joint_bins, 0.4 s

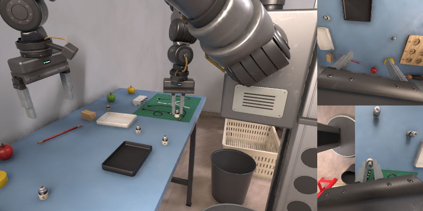R joints 122 -10 -114 128 -47 7 -70, 312 14 71, 0 3 -100, 91 42 2, 18. L joints -40 133 39 104 -64 31 138, 504 394 194, 5 -13 -99, 5 99 -12, 96. Torso joints 595. Base. Camera 58 728 370, 40 -85 -35, -91 -42 0

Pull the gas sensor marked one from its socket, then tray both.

122 168 133 132 149 105 100 0 124 98 143 143 161 133 123 201 127 128 128 128
